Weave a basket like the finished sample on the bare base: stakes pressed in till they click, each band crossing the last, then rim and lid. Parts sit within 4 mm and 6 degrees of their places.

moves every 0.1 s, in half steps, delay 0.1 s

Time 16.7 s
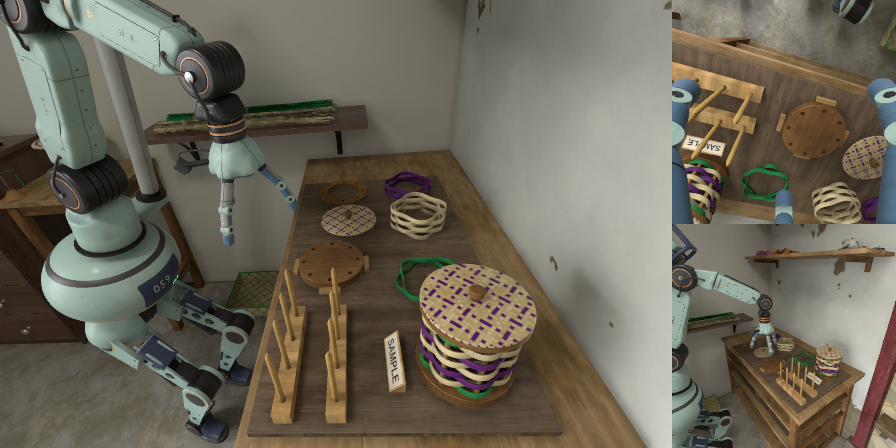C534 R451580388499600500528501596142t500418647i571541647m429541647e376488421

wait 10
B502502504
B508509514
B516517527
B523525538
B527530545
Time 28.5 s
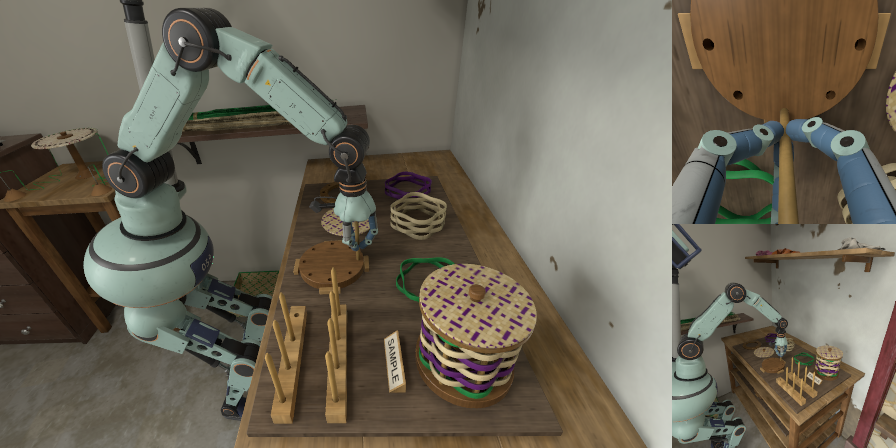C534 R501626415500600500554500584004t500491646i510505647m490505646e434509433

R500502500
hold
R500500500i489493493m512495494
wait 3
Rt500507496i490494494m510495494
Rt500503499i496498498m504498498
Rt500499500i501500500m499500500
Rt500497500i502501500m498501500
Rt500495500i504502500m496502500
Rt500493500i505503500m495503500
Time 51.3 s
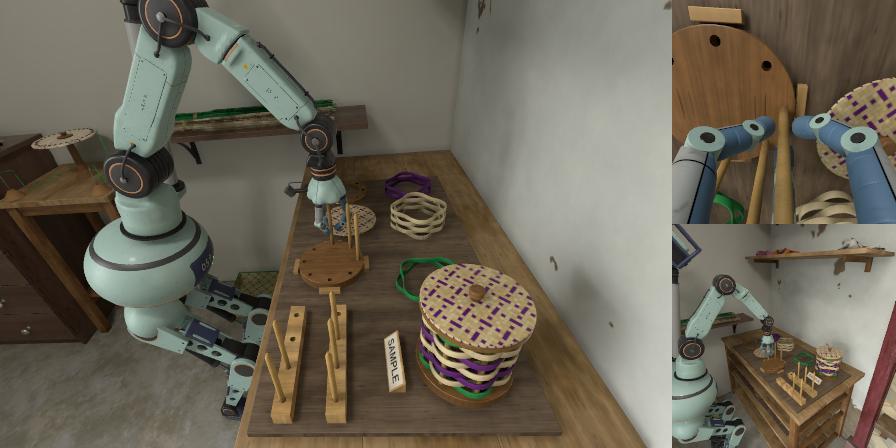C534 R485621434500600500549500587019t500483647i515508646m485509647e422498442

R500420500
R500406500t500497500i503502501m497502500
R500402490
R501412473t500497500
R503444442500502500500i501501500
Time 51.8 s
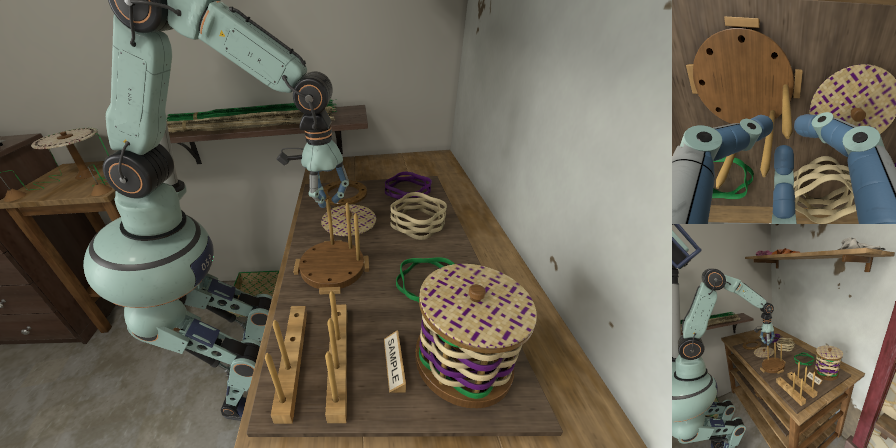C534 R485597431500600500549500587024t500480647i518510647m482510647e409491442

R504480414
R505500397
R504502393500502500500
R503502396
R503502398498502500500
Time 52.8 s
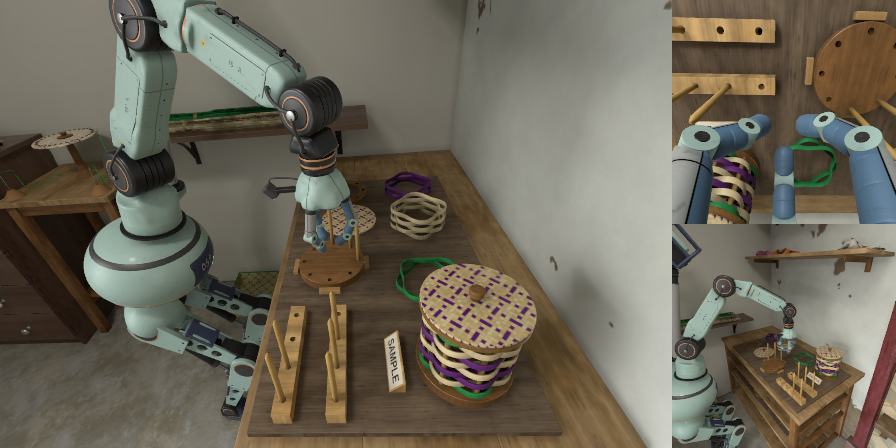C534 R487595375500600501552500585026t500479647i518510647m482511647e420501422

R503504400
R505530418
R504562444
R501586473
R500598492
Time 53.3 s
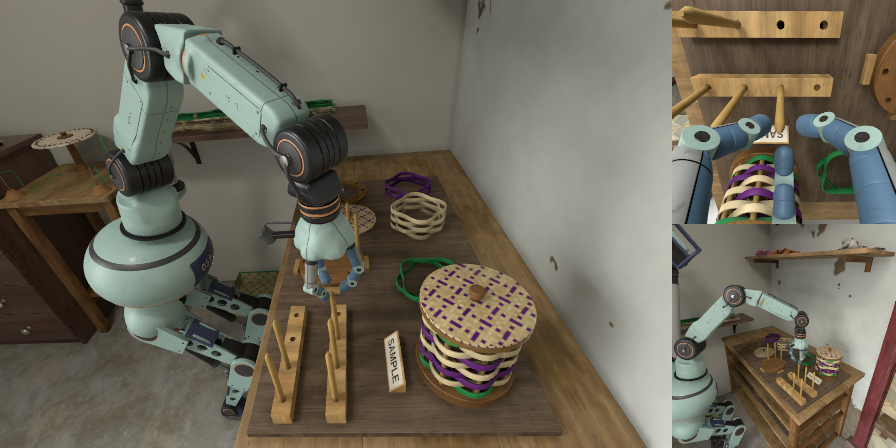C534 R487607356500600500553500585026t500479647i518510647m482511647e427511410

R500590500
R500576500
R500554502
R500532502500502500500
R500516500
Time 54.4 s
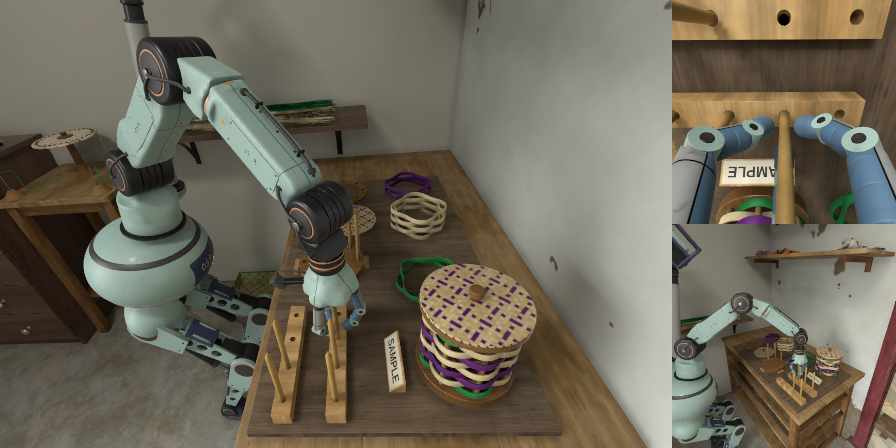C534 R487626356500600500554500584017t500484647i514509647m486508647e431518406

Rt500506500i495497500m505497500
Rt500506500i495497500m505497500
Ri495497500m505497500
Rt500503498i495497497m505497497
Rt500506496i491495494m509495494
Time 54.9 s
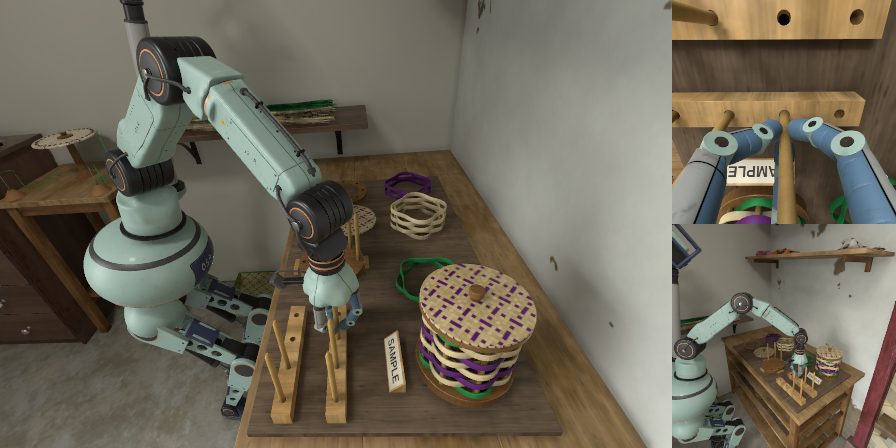C534 R487626356500600500554500584007t500490648i510506648m490506648e431518406

Rt500510494i488493491m512493491
Rt500509495i489494493m511494493
hold
hold
R500490500
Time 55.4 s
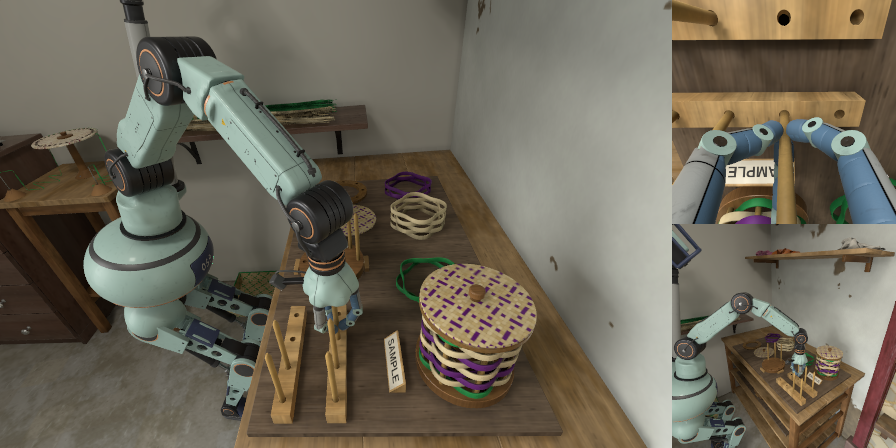C534 R487626356500600500554500584005t500491646i510506646m491505646e431518406

R500478500
R500458502
R498442509
R491450538
R484468574
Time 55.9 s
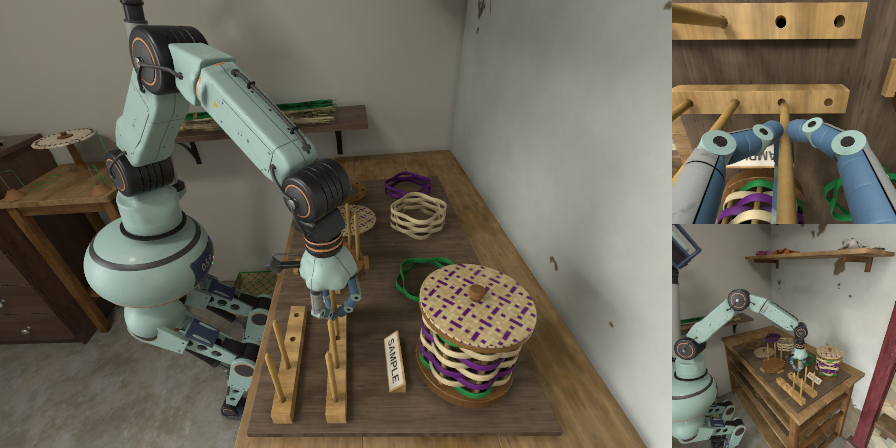C534 R486615360500600500554500584005t500491646i510506646m491505646e428512411

R481484593500502500500
R480496599
R479500602500502502500
R479500602
R477500604502502500500
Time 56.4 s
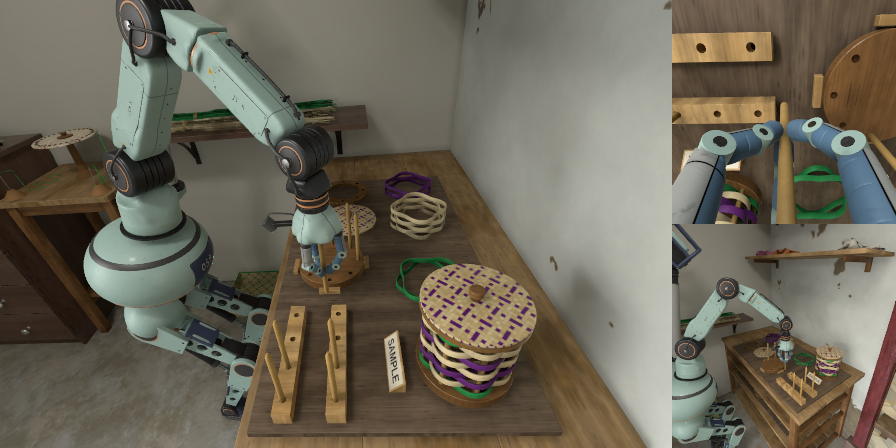C534 R481613387500600499555501583005t500491646i510506646m491505646e420500426

R477500602502502500500
R479500602502502502500
R479500602502504502500
R479500602
R479502596
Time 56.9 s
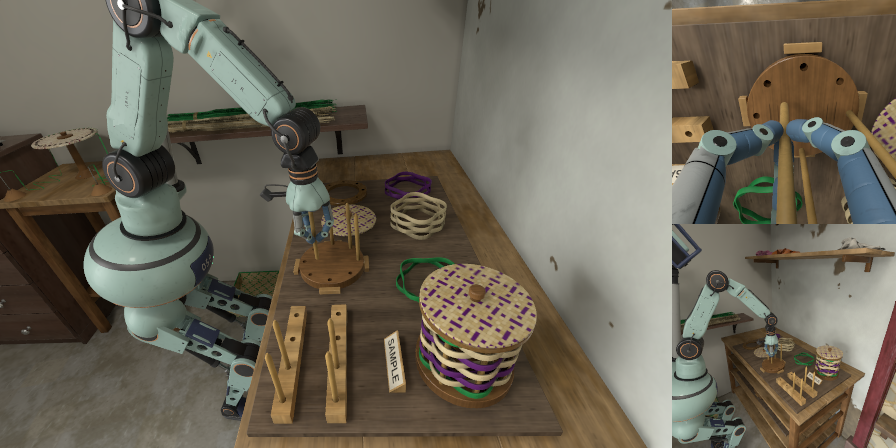C534 R475613415500600499558500582005t500491646i510506646m491505646e412493438

R482512579
R489520559502502500500
R494524534
R498522511
R500514500
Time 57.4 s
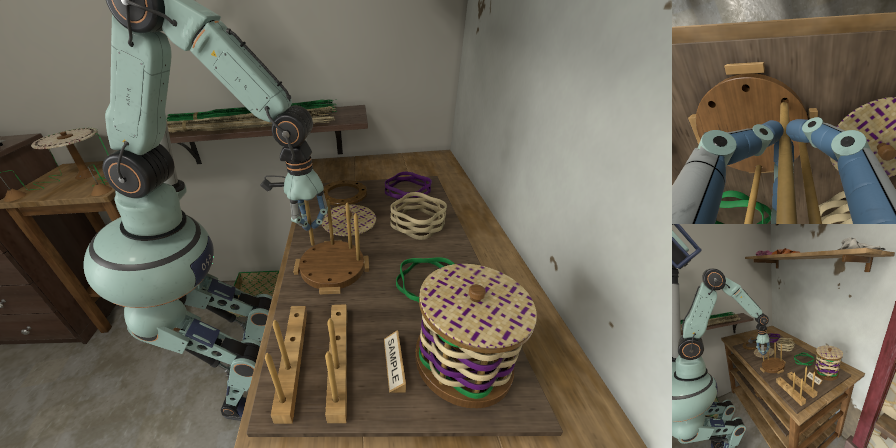C534 R472618429500600500558500581005t500491646i510506646m491505646e412492441

hold
hold
hold
R502502500
R504506499
R502510500
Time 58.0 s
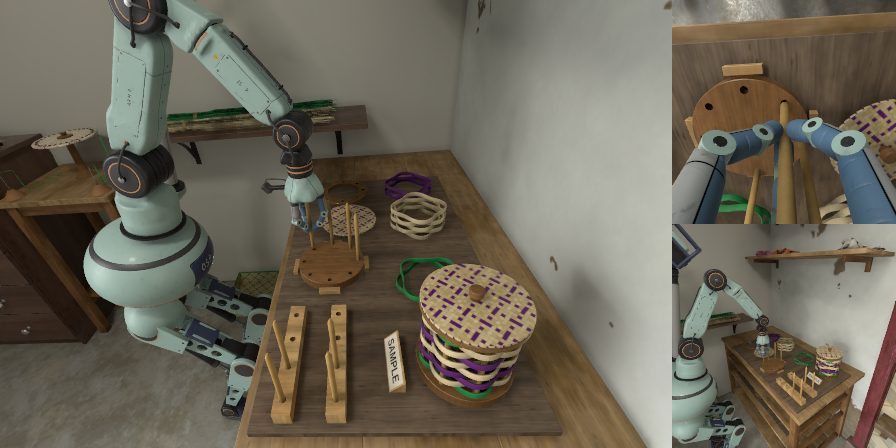C534 R472619429500600500558500581005t500491646i510506646m491505646e413493441

R502512500
R500512500
R500510500
R500510500
R500512500
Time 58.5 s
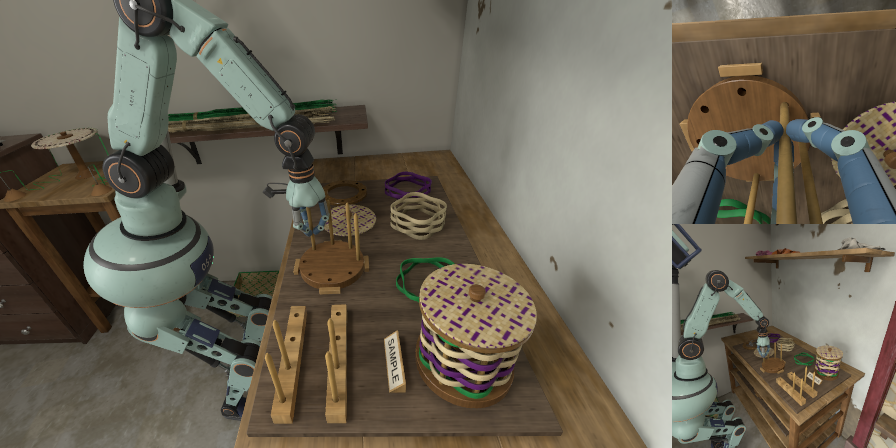C534 R472622429500600500558500581005t500491646i510506646m491505646e415494441

R500512500
R500510500m512495494
R500510500
R500512500
R500512500
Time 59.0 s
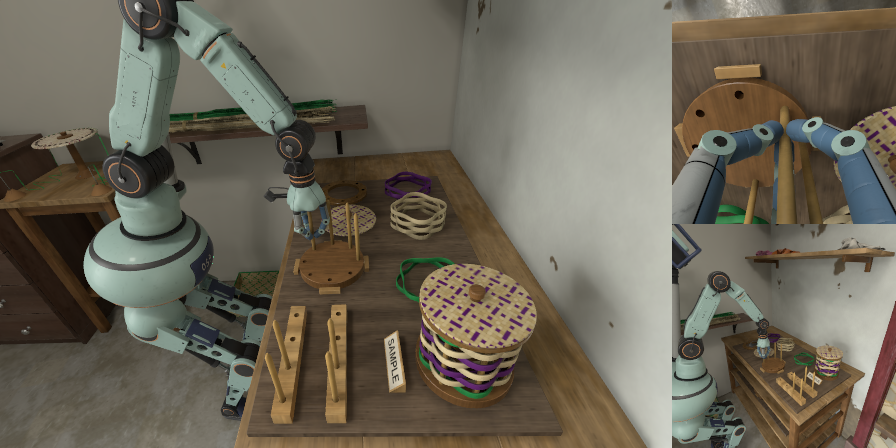C534 R472624429500600500558500581005t500491646i510506646m491506647e417495440

R500516500
R500518500
R500522500
R502500500m510493494
R500498500
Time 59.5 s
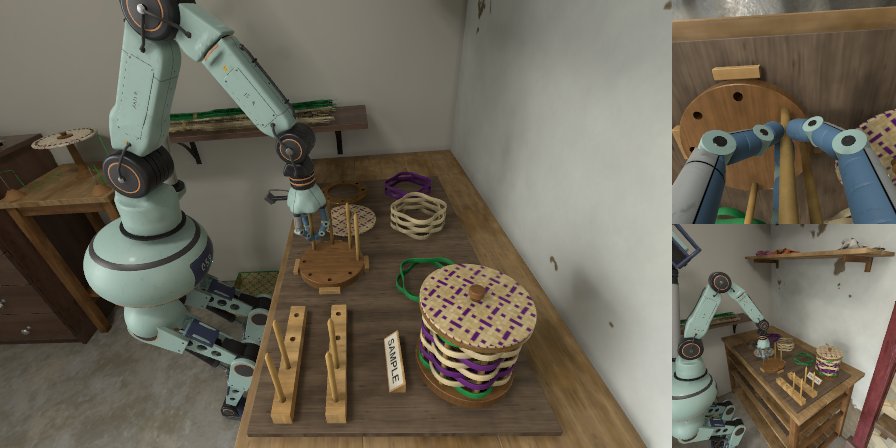C534 R472625429501600500558499581004t500491646i510505646m491505646e417495440

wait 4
R500502500t500507497i490495495m509495495
R500502502t500503499i496498498m504498498
Rt500499500i501500500m499500500
Rt500497500i502502500m498501500
Rt500496500i504503500m496502500
R500502500t500493500i505504500m495503500
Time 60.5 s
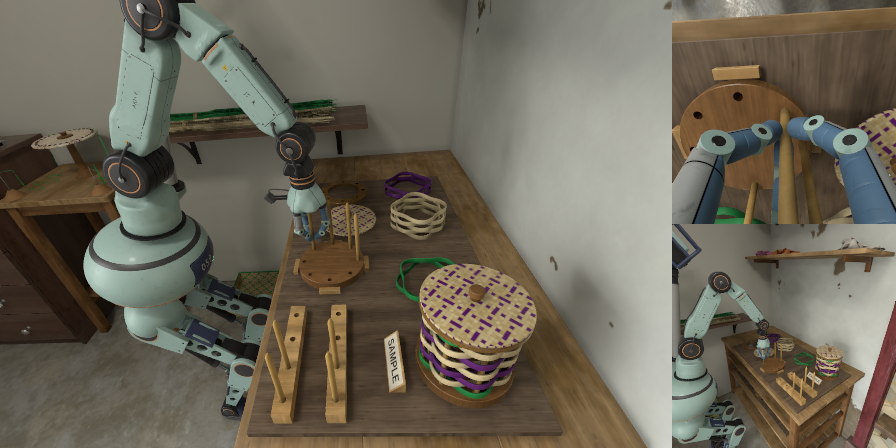C534 R472625429500600500558499581009t500489646i512506647m489506647e417495440

Ri503502500
Rt500497500i501501500
Rm499501500
R500494500
R500482500
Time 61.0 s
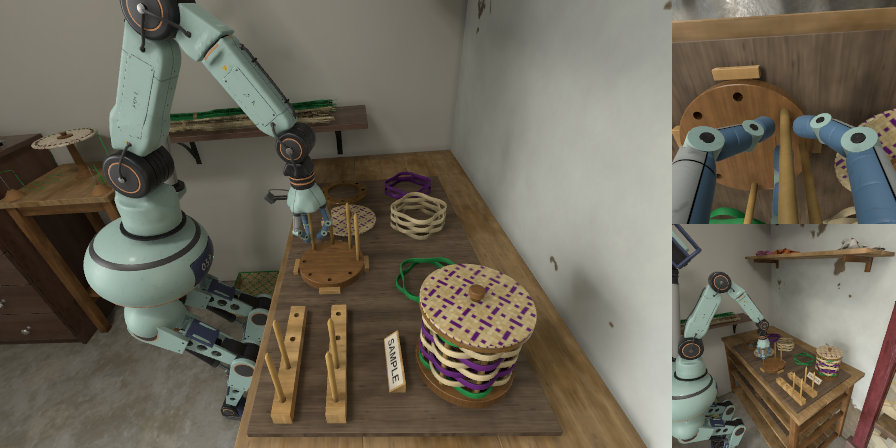C534 R472625429500600500558499581019t500483646i516509647m485509647e417495440

R500462500
R500442500
R500420500
R500408500t500496500i503502500m497502500
R499404492
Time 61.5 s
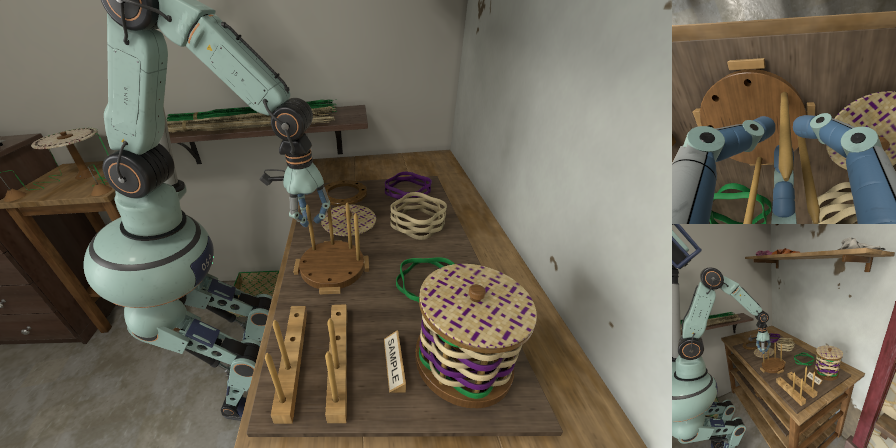C534 R472607429501600500558500581020t500482646i516509647m484509647e406489442

R498408478
R494442446i501501500
R492480414500498502500
R493498400
R493502398498498500500
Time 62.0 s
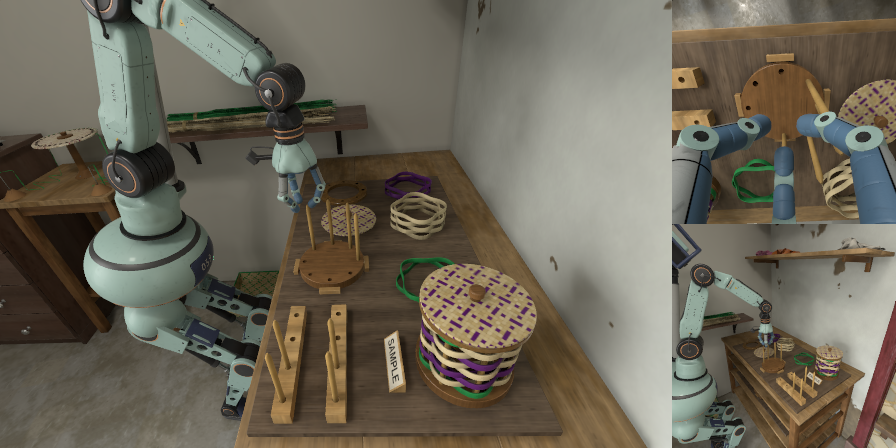C534 R471594412500600501558499582026t500479647i518511647m482511647e401488440

R490502396
R490502396498498500500
R490502396
R490502396498498500500
R490502396
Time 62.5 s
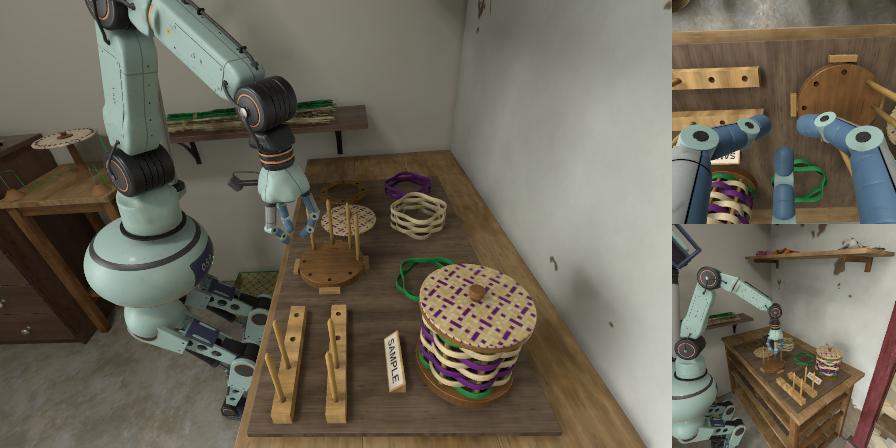C534 R468594383500600501556499583026t500479647i518511647m482511647e407491431

R490502396498498500500
R491502398498498500500
R490502396
R491502398498498500500
R491504400
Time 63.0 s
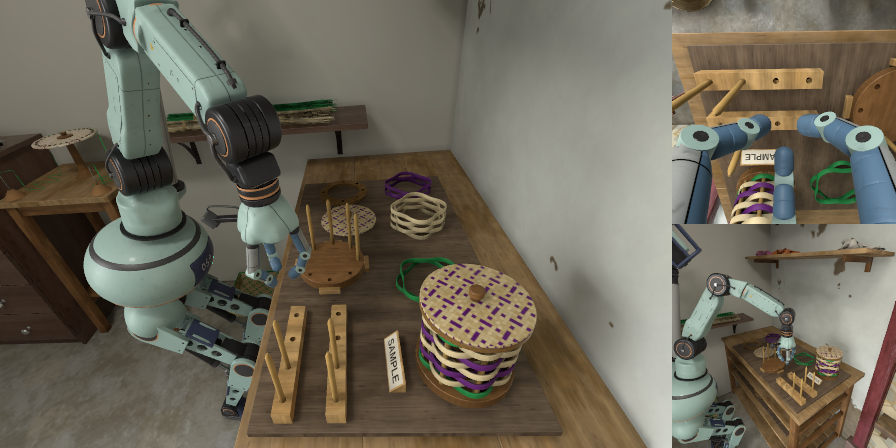C534 R465595354499600501555500584026t500479647i518511647m482511647e413499416

R493530422498498498500
R495564450
R497588476
R500598492
R500590500
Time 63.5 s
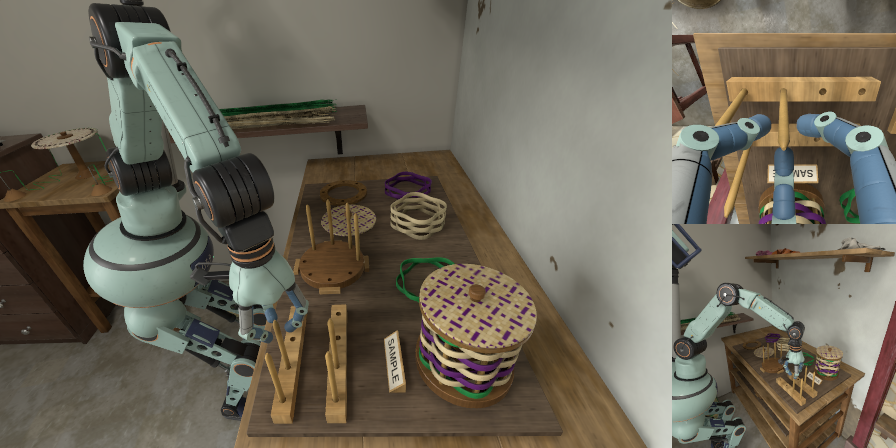C534 R464612342500600500554500584026t500479647i518511647m482511647e418508404

R500576502
R500552500
R500532500
R500516500
hold
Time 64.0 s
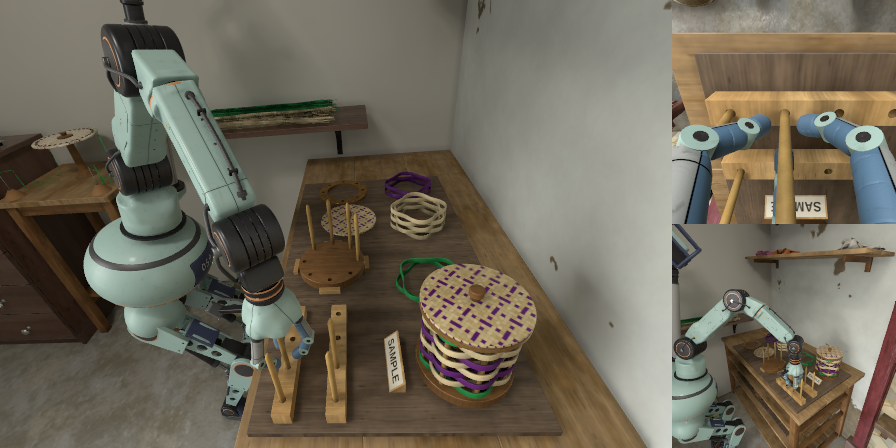C534 R464626342500600500554500584026t500479647i518511647m482511647e422513400

hold
Rt500505500i496497500m505497500
hold
Rt500505500i496497500
Rt500505500i495498500m505497500
Rt500505500i495498500m505497500
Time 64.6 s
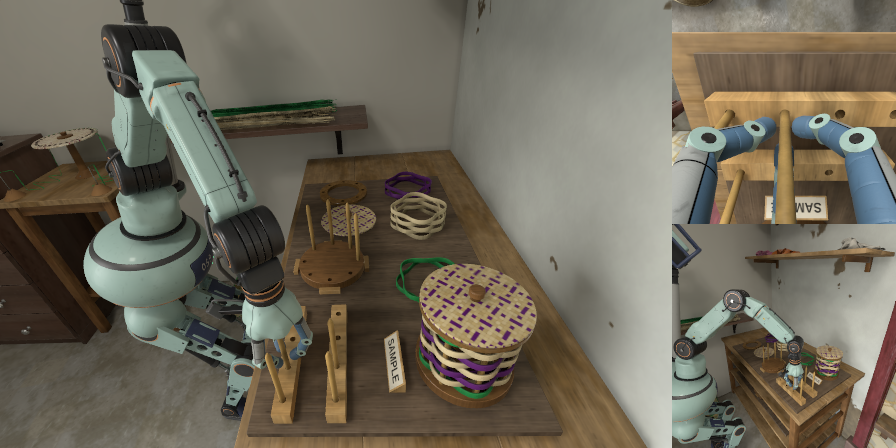C534 R464626342500600500554500584015t500485647i514508647m487508647e422513400

Rt500505500i495498500m505497500
Rt500505500i495497500m505497500
Rt500501500i499499499m501499499
Rt500503498i495497497m505497497
Rt500506496i491495494m510494494
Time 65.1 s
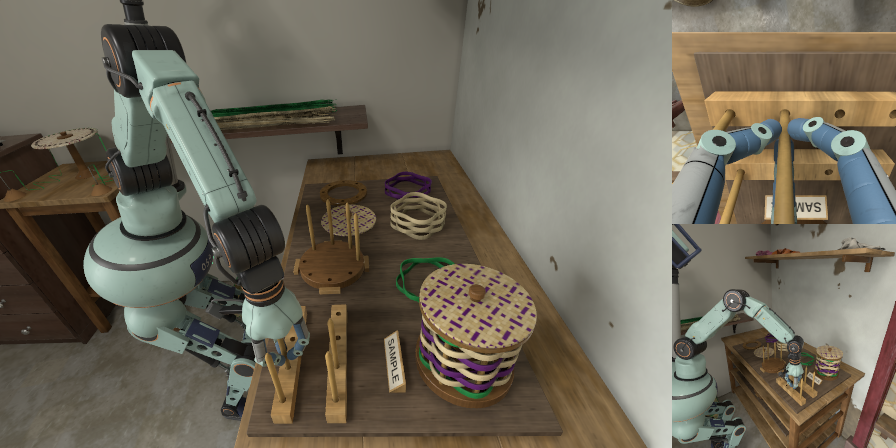C534 R464625342500600500554500584007t500489647i511506647m490505647e422513400

Rt500509495i488493493m512493493
Rm511494493
Ri489494494
hold
hold
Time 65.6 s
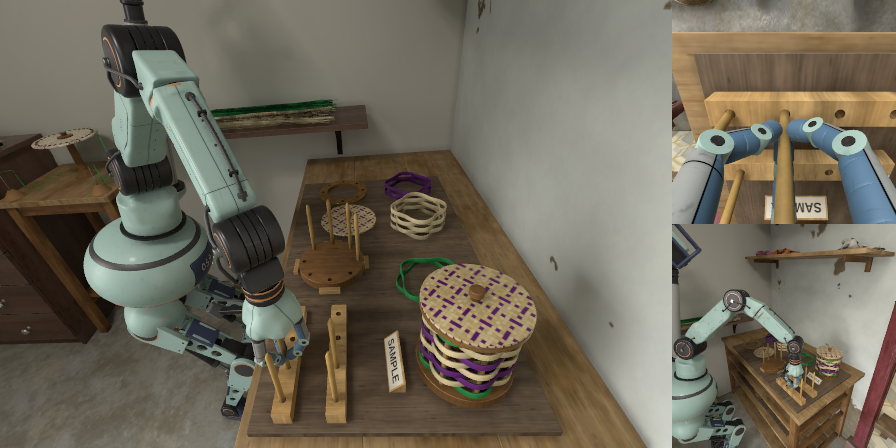C534 R464626342500600500554500584005t500490646i510506646m492505646e422513400

R500490500
R500478500
R500460502
R501448506
R514452530
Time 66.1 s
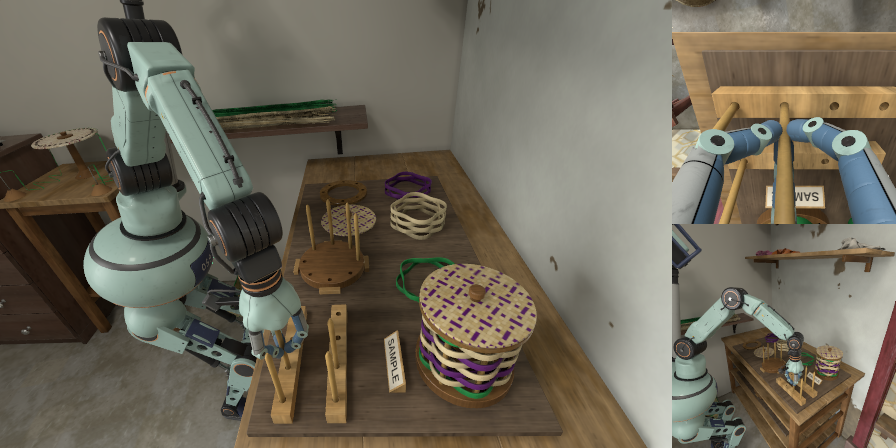C534 R464617342500600500554500584005t500490646i510506646m491505646e420510403

R529464558500498502500
R541480578500496502500
R545494585502496500500
R543500588502496500500
R543500588500494500500
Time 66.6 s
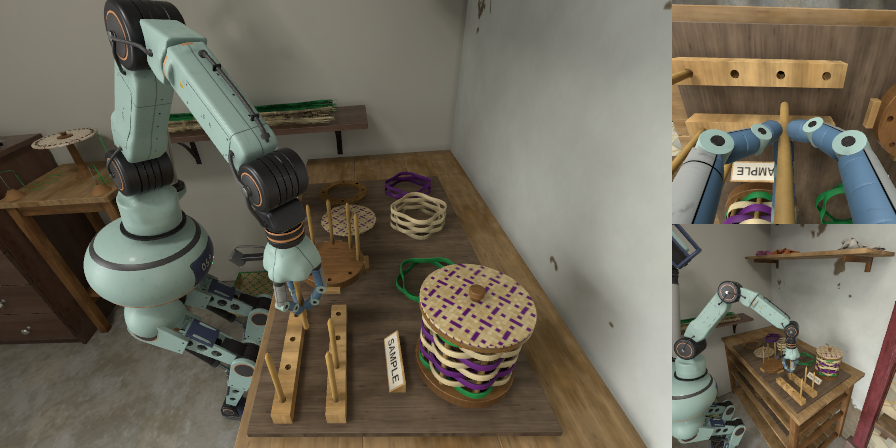C534 R475613363500600500551500586005t500490646i510506646m491505646e421504415

R545500589
R545500589502496500500
R545500589502496500500
R545500585502496500500
R545500585502496500500
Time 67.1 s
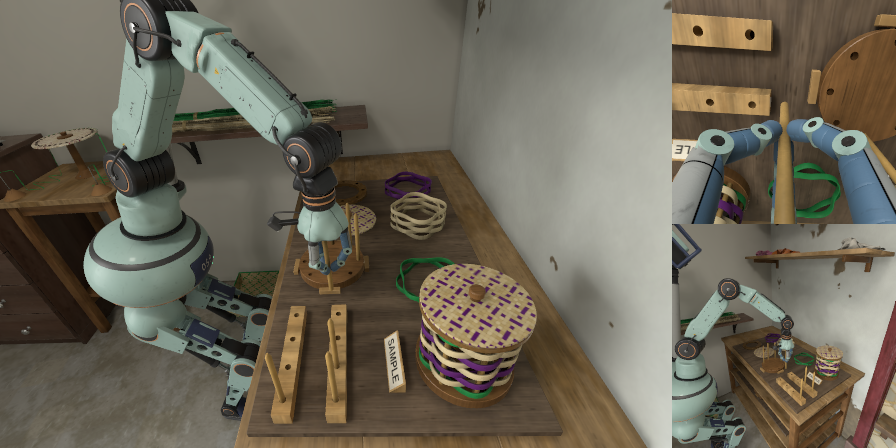C534 R487612387500600500547501588005t500490646i510506646m492505646e424503425

R542502582502496500500
R535514569500496500500
R525524548
R512524522
R503520507
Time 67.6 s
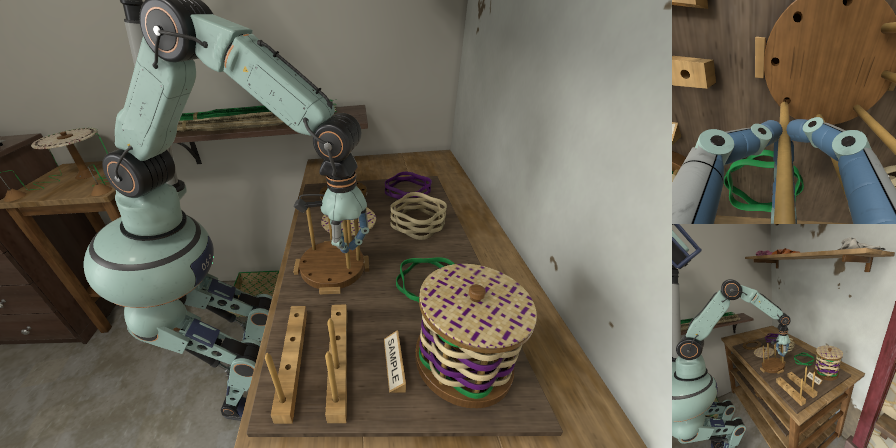C534 R496617403499600499545501589005t500490646i510506646m492505646e428505430

R500512500i490493494m510495495
hold
hold
hold
R500502500
R502508500
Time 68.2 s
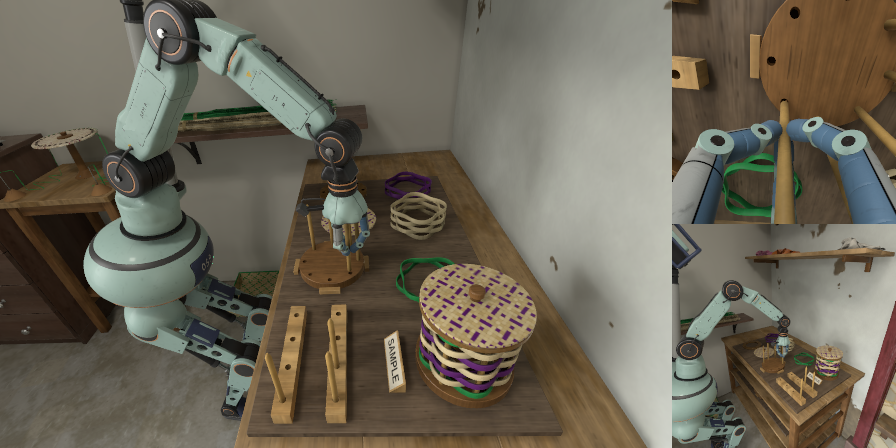C534 R496618403500600500545500589005t500490646i510506646m491505647e429505430

R504510499
R502510500
R500512500
R500512500
R500512500
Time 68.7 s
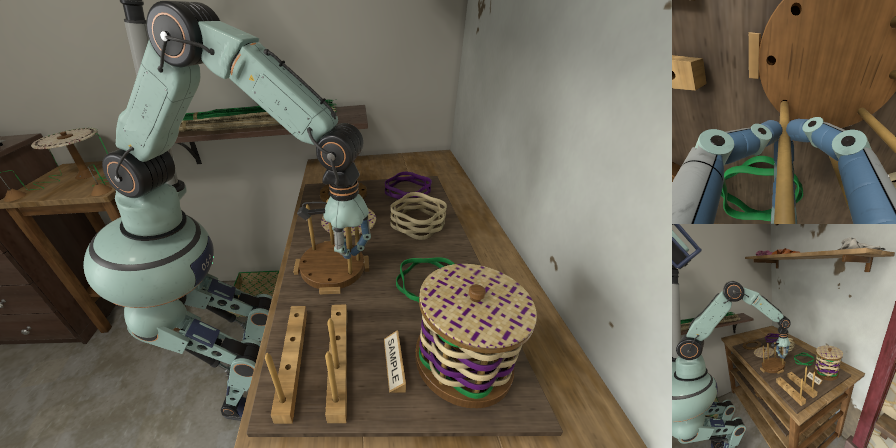C534 R496621403500600500545500589005t500490646i510506646m491505647e431507429

R500510500
R500510500
R500512500
R500512500
R500510500
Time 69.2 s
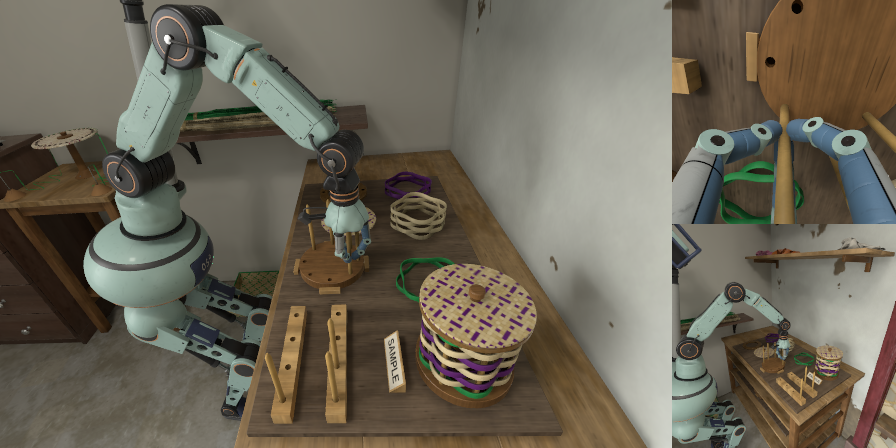C534 R496624403500600500545500589005t500490646i510505646m491505647e432508429

R500512500
R500516500
R500518500
R500522500
R500522500
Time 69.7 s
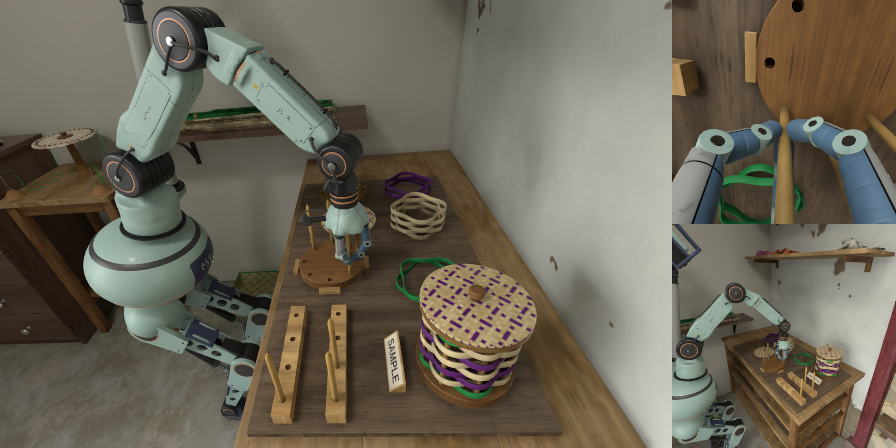C534 R496626403500600500545500589004t500490646i510506646m492504646e433509428

R502500500i489494494m510494494
R500500500
hold
hold
hold
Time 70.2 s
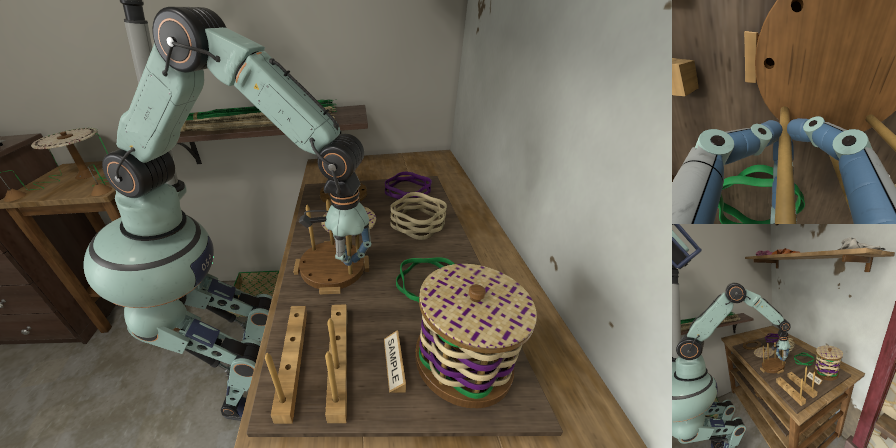C534 R496625403500600500545500589005t500490646i511506646m492504646e432509429

hold
R500500500
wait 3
Rt500507496m509496494
Rt500503498i495497497m505498497
Rt500499500i501500500m499500500
Rt500498500i502501500m498501500
Rt500496500i503502500m496502500
Rt500495500i504503500m494504500
hold
Ri501501500
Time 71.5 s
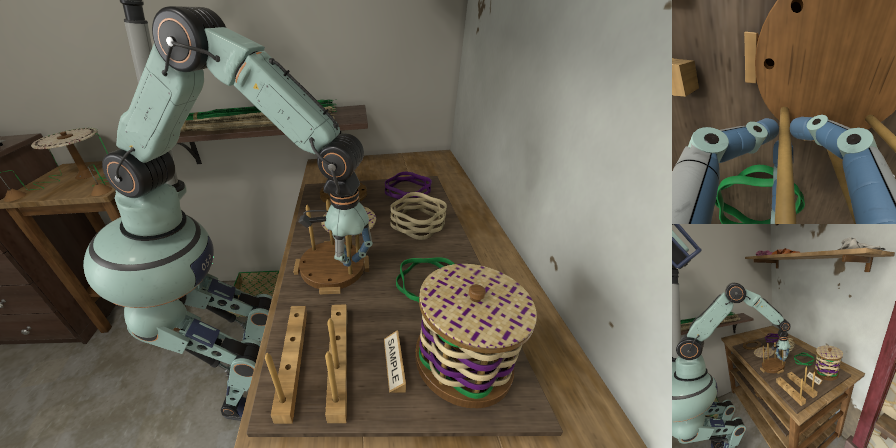C534 R496625403500600500545500589015t500484646i514508646m487507646e432509429

hold
R500496500
R500488500
R500470500
R498448500
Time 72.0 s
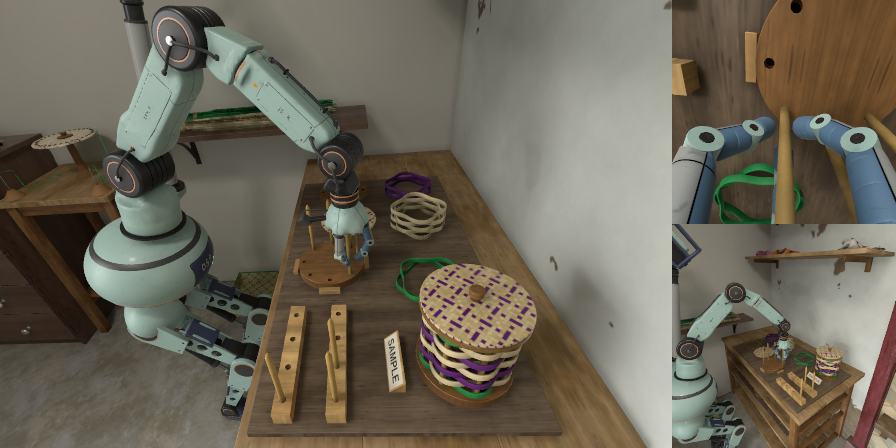C534 R496623403500600500545500589019t500483646i515509646m485508646e431507429

R498426500
R500410500t500498500i502501500m499501500
R501402496t500496500i503502500m497502500
R497404486
R494430458
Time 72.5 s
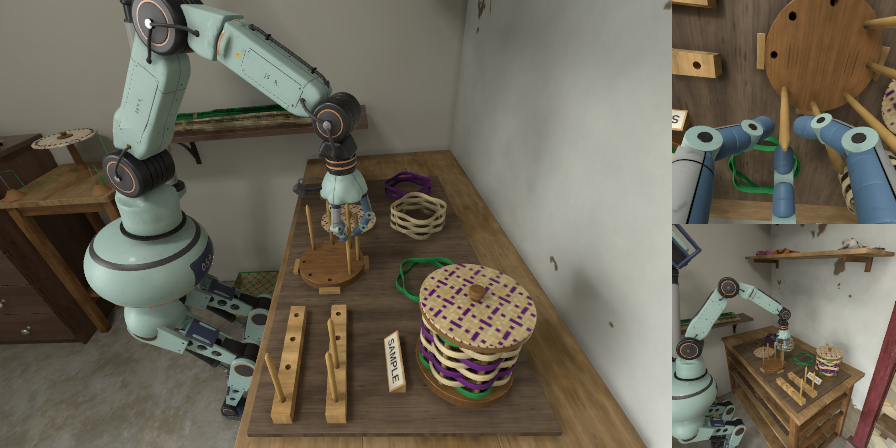C534 R496601402500600499545501589023t500480646i517510646m483510646e422499432

R490472425502502500500
R485496401502504500500
R484502395500506500500
R485504399498506500500
R485502399498504500500
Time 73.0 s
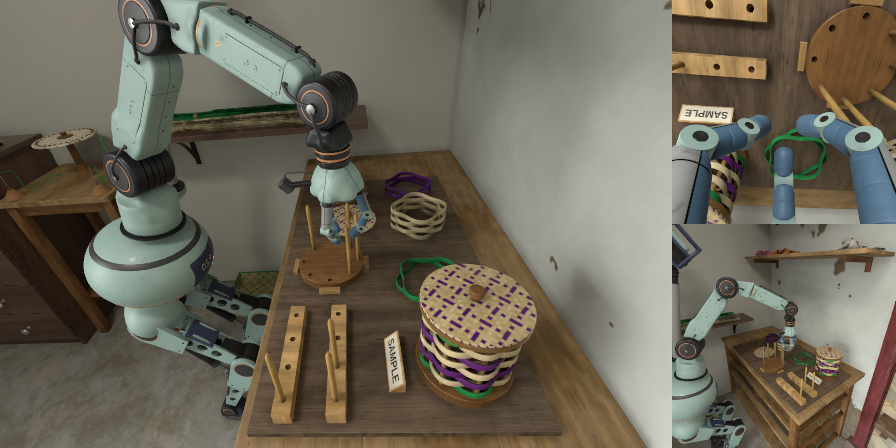C534 R492594379500600501548499588026t500479646i518511647m482510646e423503422

R485502399500504500500
R485502399500506500500
R485504399498506500500
R485504401498504500500
R489526419498504500500
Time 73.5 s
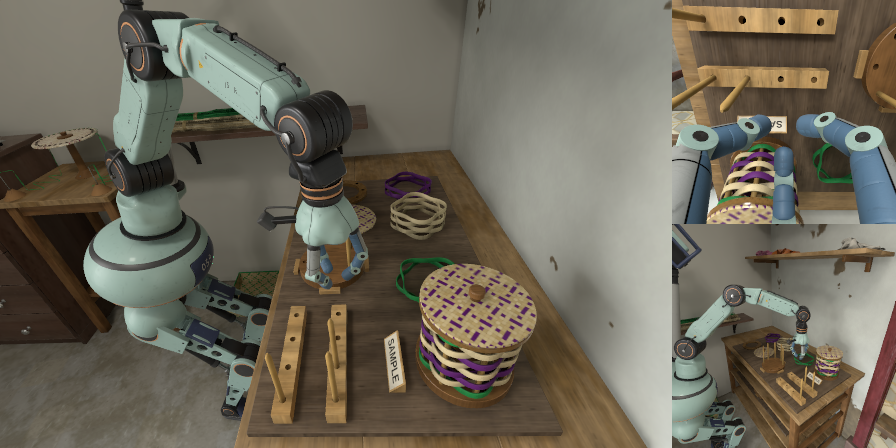C534 R488595351500600501552500585026t500479646i518511647m482510646e426512407

R492560447
R497586472
R500596490
R500590500
R500576502
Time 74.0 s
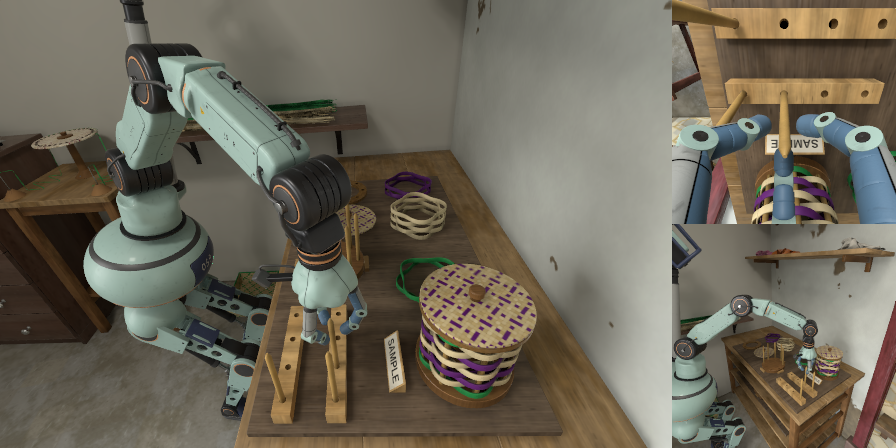C534 R487615341499600500554500584026t500479646i518511647m482510646e430522399

R500556500
R500536500
R500518500
R500506500
hold
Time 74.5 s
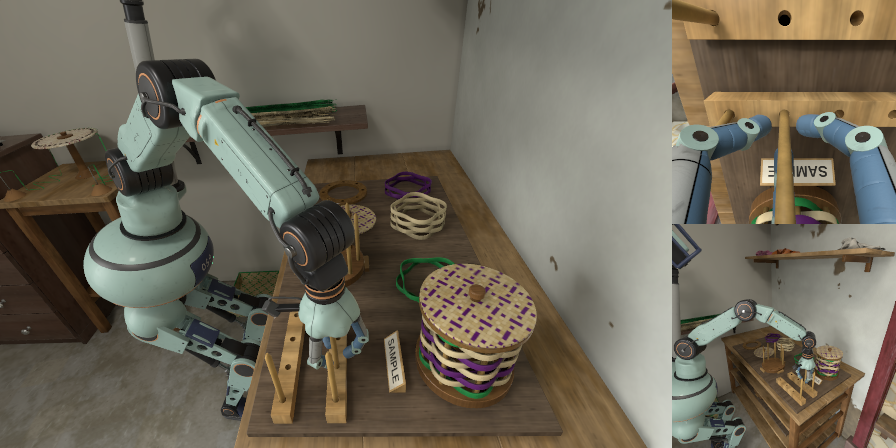C534 R487626341500600500554500584026t500479646i518511647m482510646e432526398

Ri499499500
Rt500504500i496497500m504498500
hold
Rt500504500i496498500m504498500
Rt500504500i495498500m504498500
Rt500504500i496498500m504498500
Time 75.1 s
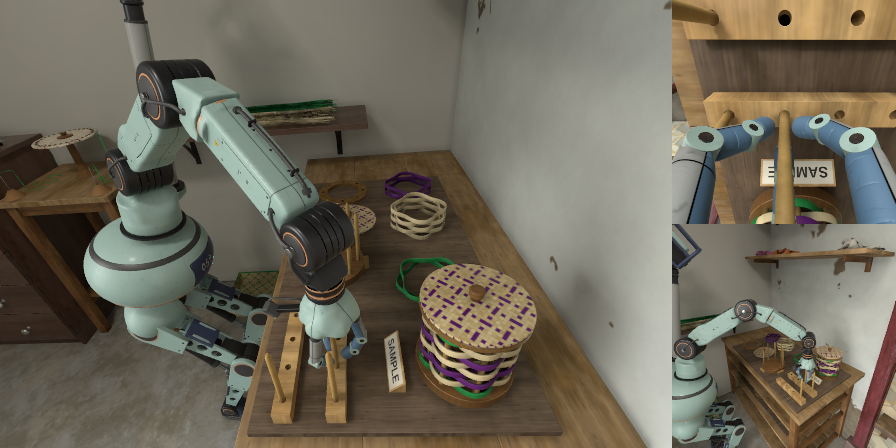C534 R487626341500600500554500584017t500483646i514508647m485508646e432526398

Rt500504500i495497500m504498500
Rt500504500i495497500m504498500
Rt500504501i495497500m504497500
Rt500499500i498499499m501499499
Rt500503498i495497496m505497497
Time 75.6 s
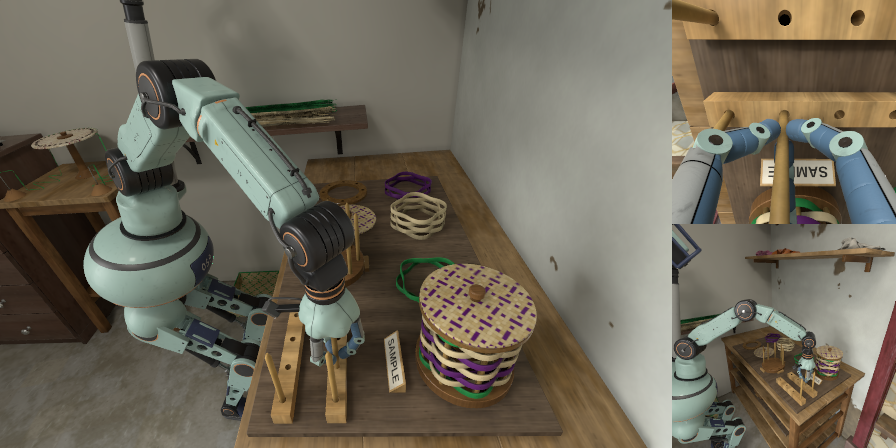C534 R487626341500600500554500584007t500488647i509505648m489506647e432525398

Rt500507496i491495494m509495494
Rt500509495i489494493m511494493
Rt500508496i490494494
Rm510494494
hold
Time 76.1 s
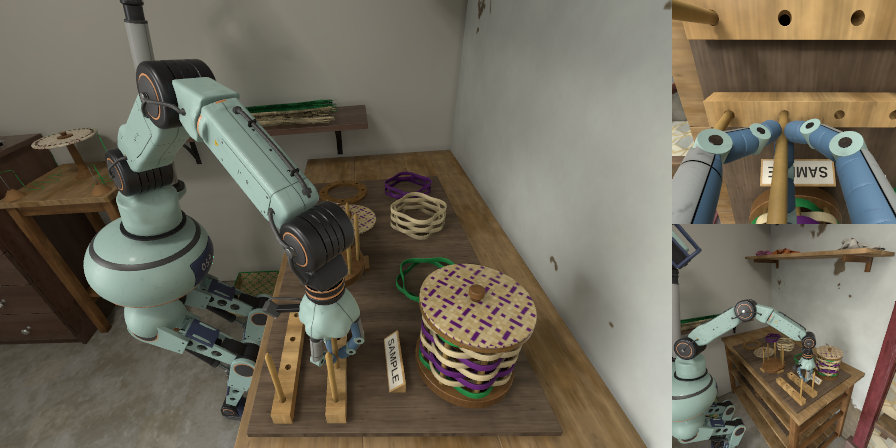C534 R487626341500600500554500584005t500489646i508505646m490506646e432526398

hold
R500492500
R500480500
R500460500
R499446506
R498452533500502500500
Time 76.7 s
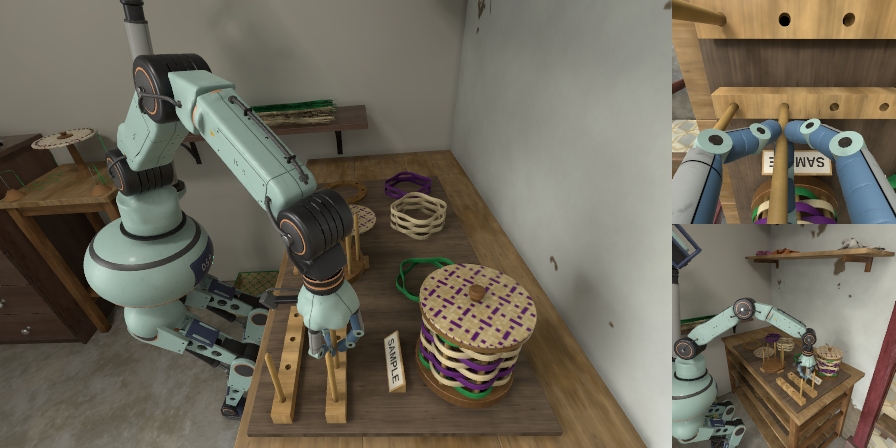C534 R487618341500600500554500584005t500489646i508505646m490506646e430522399

R496464564
R494480587500502500500
R494494597
R494500599502502502500
R492500599502504502500
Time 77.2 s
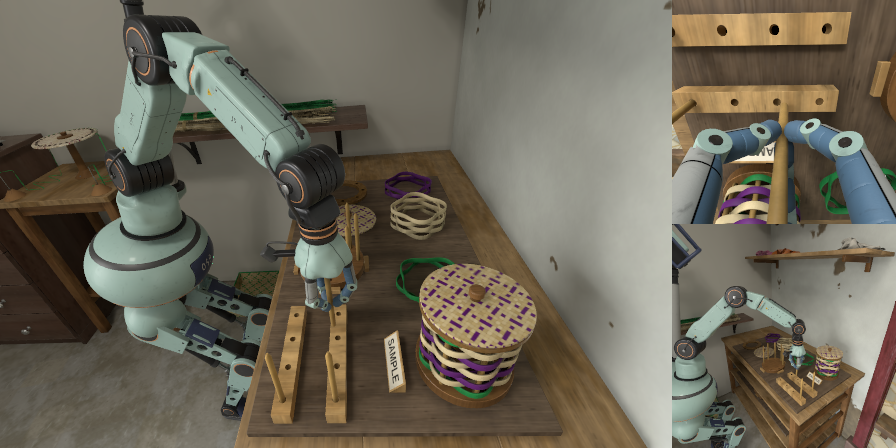C534 R485613364500600500555500583005t500489646i508505646m490506646e426509414

R492500597
R492500599502502500500
R494500597502504500500
R495502593
R496512574
